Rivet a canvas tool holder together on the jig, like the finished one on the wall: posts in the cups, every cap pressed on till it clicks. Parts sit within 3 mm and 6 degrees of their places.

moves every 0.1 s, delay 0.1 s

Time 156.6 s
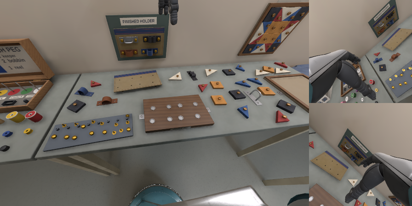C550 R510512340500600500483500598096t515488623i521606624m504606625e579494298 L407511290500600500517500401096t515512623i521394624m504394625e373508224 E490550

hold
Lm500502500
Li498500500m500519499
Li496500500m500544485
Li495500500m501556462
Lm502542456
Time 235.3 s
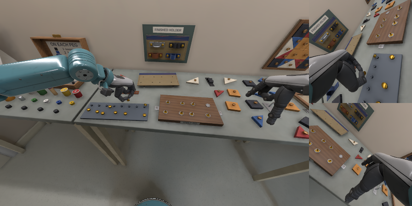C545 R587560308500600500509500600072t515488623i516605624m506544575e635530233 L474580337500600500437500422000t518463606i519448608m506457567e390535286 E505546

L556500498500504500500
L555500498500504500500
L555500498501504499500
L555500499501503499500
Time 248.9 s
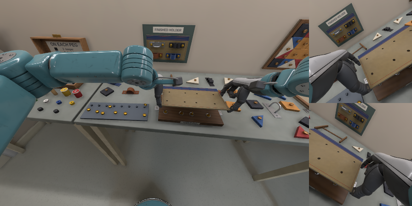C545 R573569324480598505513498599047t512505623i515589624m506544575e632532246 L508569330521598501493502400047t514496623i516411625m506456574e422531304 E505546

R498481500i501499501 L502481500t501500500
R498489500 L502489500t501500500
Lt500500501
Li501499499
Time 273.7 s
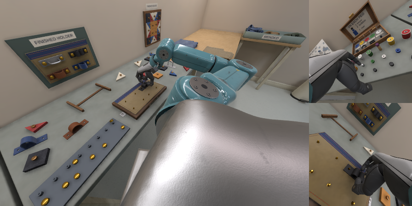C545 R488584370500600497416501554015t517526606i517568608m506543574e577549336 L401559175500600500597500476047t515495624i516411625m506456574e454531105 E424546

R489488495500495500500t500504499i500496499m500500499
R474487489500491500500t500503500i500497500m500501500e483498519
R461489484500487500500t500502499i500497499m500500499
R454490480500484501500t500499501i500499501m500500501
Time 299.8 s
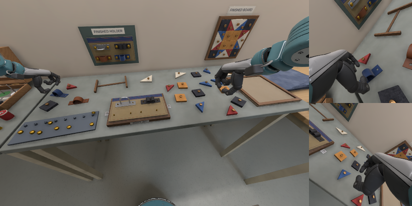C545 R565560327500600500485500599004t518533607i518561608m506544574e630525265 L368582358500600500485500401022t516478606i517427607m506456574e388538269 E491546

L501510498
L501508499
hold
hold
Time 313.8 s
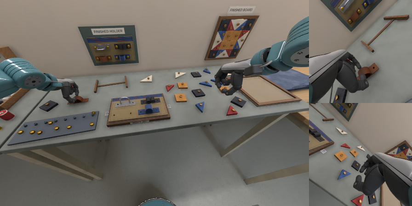C545 R564560327500600500485500599004t518533607i518561608m506544574e630525265 L403585344500600500523500403010t518472607i518437609m506457566e377535254 E491546

L523470491
L536480486500501499500
L546493482500502499500m500499499
L550499480500502500500
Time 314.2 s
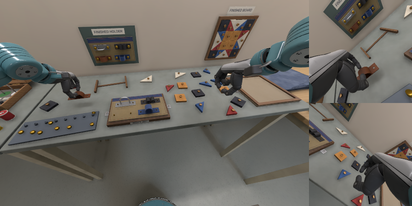C545 R564560327500600500485500599004t518533607i518561608m506544574e630525265 L415575340501600500522500402010t518472607i518437609m506457564e378530255 E491546

L551500480500502499500e510495514
L552500480500502499500e512492516
L551500480500502499500
L551500480500502499500
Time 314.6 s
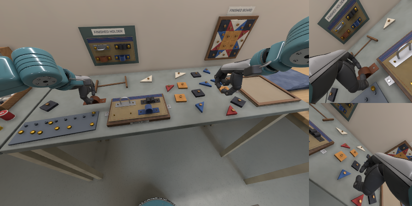C545 R564560327500600500485500599004t518533607i518561608m506544574e630525265 L437575331501600501519500402011t518472607i518437609m506456563e382528260 E491546

L551500480500502499500
L550500480499502499500
L547501481499502500500e527494525
L536503486e523496520
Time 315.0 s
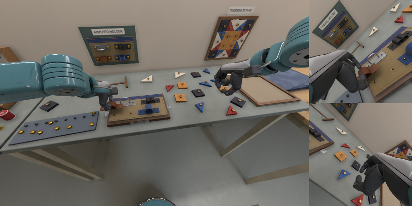C545 R564560327500600500485500599004t518533607i518561608m506544574e630525265 L458575323502600501517500401011t518472607i518437609m506456563e390527270 E491546

L523505491500501499500e515499512
L510504496
hold
L500500500
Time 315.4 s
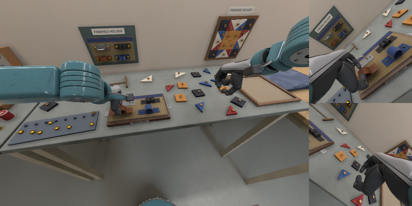C545 R564560327500600500485500599004t518533607i518561608m506544574e630525265 L466576319503600501515500401011t518472607i518437609m506456563e398526276 E491546

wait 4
L500504500
L500508500500501501500
L500509500
L501508500
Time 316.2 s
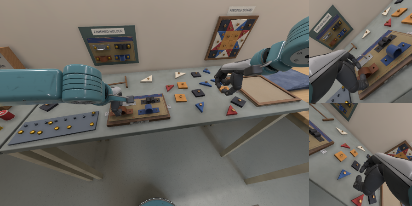C545 R564560327500600500485500599004t518533607i518561608m506544574e630525265 L466578320502600501515500401011t518472607i518437609m506456563e398527276 E491546

L501505499
hold
hold
hold
L499501501
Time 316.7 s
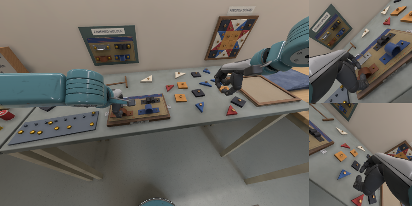C545 R564560327500600500485500599004t518533607i518561608m506544574e630525265 L467580319502600500514500401011t518472607i518437609m506456563e398528277 E491546

L500502501t499497498i500505498
L500502500t500499499i500502499
Lt500501500i500499500
Lt500502500
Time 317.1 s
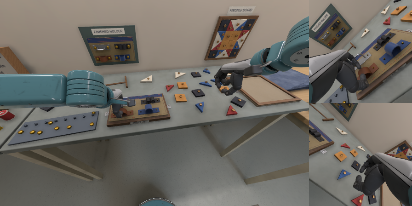C545 R564560327500600500485500599004t518533607i518561608m506544574e630525265 L467581319502600501514500401011t518472607i518437609m506456563e398528277 E491546

Lt500503500i500498500
Lt500503500i500496500m500500501
Lt499502500i499495500m500501505
Li499497499m500500506
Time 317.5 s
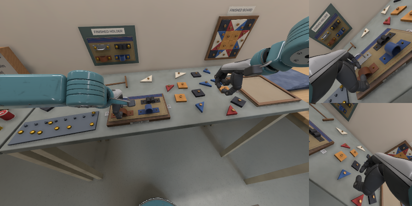C545 R564560327500600500485500599004t518533607i518561608m506544574e630525265 L467581319502600500514500401015t518475607i518434609m506456564e398528277 E491546

Lt499500499m500500506
Lm500500506
Lm500500505
hold
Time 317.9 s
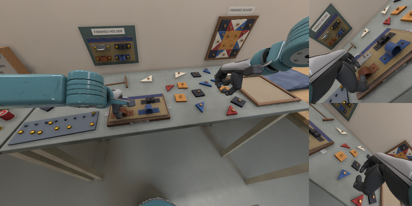C545 R564560327500600500485500599004t518533607i518561608m506544574e630525265 L467581319502600500514500401016t517475606i517432608m506456572e398528277 E491546

hold
L496497499500503500500t500499500m500500501
L491495497500508500500t500497500i500503499m500500499
L481498495500516500500t500498500i500502500m500500501
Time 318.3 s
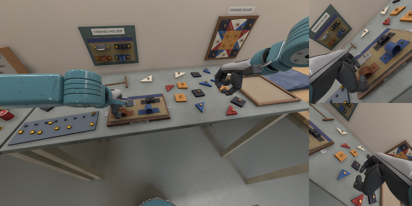C545 R564560327500600500485500599004t518533607i518561608m506544574e630525265 L466580319502600500513500401016t517475606i517432608m506456574e397528276 E491546

L473504493500523500500t500499500i500501500
L468507491500527501500t500497499i500503499m500500499
L468507490500528501500t500501500i500501500m500501500e465506455
L468507490500529500500t500499500i500502500m500500499e472505456
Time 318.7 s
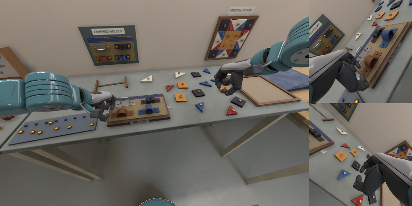C545 R564560327500600500485500599004t518533607i518561608m506544574e630525265 L454582316501600500478500403012t517472606i517434607m506456574e383531263 E491546

L467507491500529500500i500500501m500500501
L467507491500528501500i500501500
L470506492501526501500i500499500
L478504494501520501500
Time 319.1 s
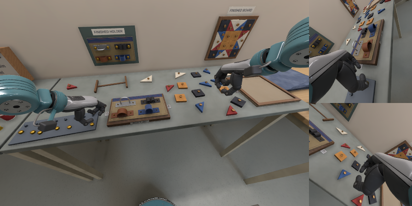C545 R564560327500600500485500599004t518533607i518561608m506544574e630525265 L440585312501600500441500420011t517472606i517435608m506457574e373533245 E491546

L485503496500513501500
L493502498500507500500
Li500501500
hold
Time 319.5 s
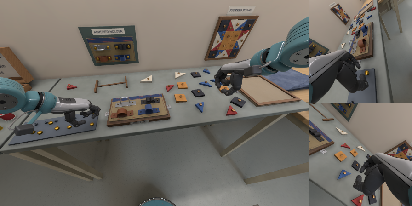C545 R564560327500600500485500599004t518533607i518561608m506544574e630525265 L435586310501600500428501431011t517472606i517434608m506456574e371535239 E491546

L500500500
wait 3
L502507499500503501500
L503513498500506501500
L503515498
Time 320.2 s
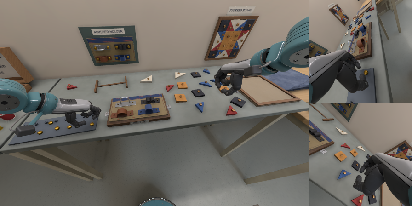C545 R564560327500600500485500599004t518533607i518561608m506544574e630525265 L435588310500600500426500433011t517472606i518435608m506456574e371535240 E491546

L501513499
L500508500
L500503500
hold
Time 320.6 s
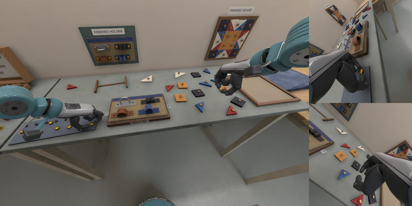C545 R564560327500600500485500599004t518533607i518561608m506544574e630525265 L436592310500600500424500435011t517472606i518435608m506456574e371537240 E491546

hold
Lt500498500i500503500
Lt501496500i501505500
Lt501496500
Lt501496500i501505500
Li500505500
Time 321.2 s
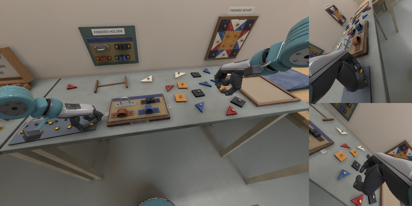C545 R564560327500600500485500599004t518533607i518561608m506544574e630525265 L436592310500600500424500434005t518468606i518439608m506456574e371537240 E491546

Li500505500
Lt500501499i500501499
Lt500499498i501502498m500500498
Lt500496498i501504497m500500497
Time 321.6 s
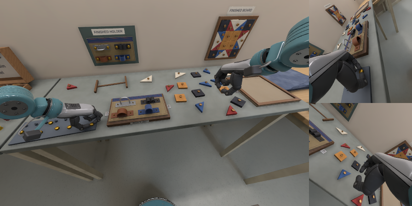C545 R564560327500600500485500599004t518533607i518561608m506544574e630525265 L436592310500600500424500434004t518468606i518441608m506456574e371537240 E491546

Lm500500497
Lt500495499i500505498m500500497
Li501506498m500500497
Lm500500497
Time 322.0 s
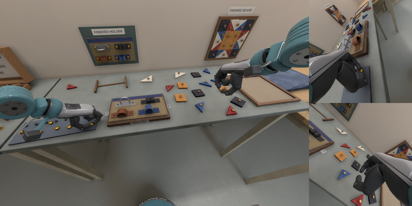C545 R564560327500600500485500599004t518533607i518561608m506544574e630525265 L436592310500600500424500435002t518466606i518442607m506456570e371537240 E491546

Lm500500497
hold
L500499500m500500497
L501493501
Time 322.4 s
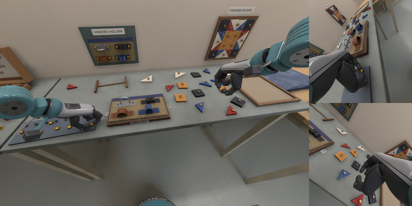C545 R564560327500600500485500599004t518533607i518561608m506544574e630525265 L436592310500600500424500434002t518466606i519442608m506456567e371537240 E491546

L504486505500499500500m500500497
L513484515500492500500t500496498i501505497e507490518
L522488526500484500500t500498499i500503498m500499498
L528491534500481500500t500499499m500499500
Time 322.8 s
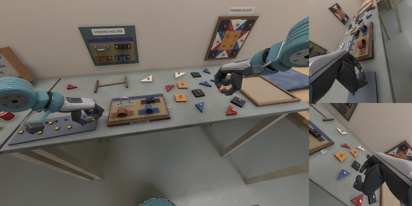C545 R564560327500600500485500599004t518533607i518561608m506544574e630525265 L440587314500600500430500429002t518466606i519442608m506456564e372535244 E491546

L530493535500480500500m500500502
L530493534501480500500t500498499m500500502
L528494532501481499500t500497498i501504498m500500501
L521495525501486499500i501505498m500499499
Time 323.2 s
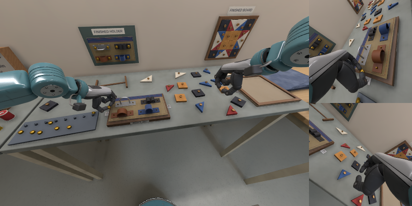C545 R564560327500600500485500599004t518533607i518561608m506544574e630525265 L452583328500600500453500412003t518467606i518442608m506456565e381532260 E491546

L514497516500491500500t500496498i501505497m500499498
L506498508500495500500e509495509
L502499503t500498499i501504498
Lt499499499i500503499m500501501
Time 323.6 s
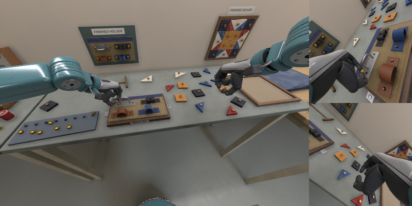C545 R564560327500600500485500599004t518533607i518561608m506544574e630525265 L457582335500600500464500407003t518467606i518442608m506455563e389530269 E491546

Lm500501502
hold
Lt500499499m500500502
hold
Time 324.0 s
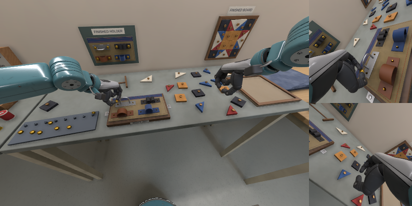C545 R564560327500600500485500599004t518533607i518561608m506544574e630525265 L457582335500600500464500407003t518467606i518442608m506456565e389530269 E491546

hold
L501504498
L502508497
L502510498
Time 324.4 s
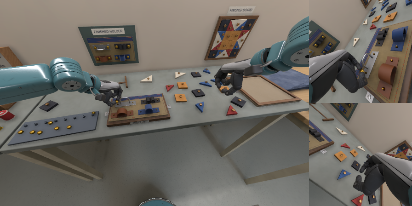C545 R564560327500600500485500599004t518533607i518561608m506544574e630525265 L457583334500600500464500407003t518467606i518442608m506456566e389530269 E491546

L501508499i501502499
L500504500i500501500
L500502500t500501500i500499500
Lt500502500
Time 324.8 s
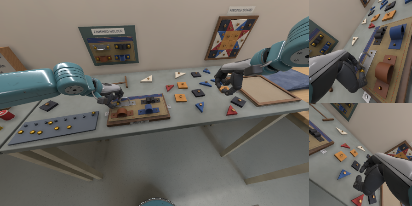C545 R564560327500600500485500599004t518533607i518561608m506544574e630525265 L458586334500600500464500407003t518466606i518442608m506456566e389531269 E491546

Lt500503501i500498500
Lt500504501i500497500
Li499496500
Lt500501500m500500502
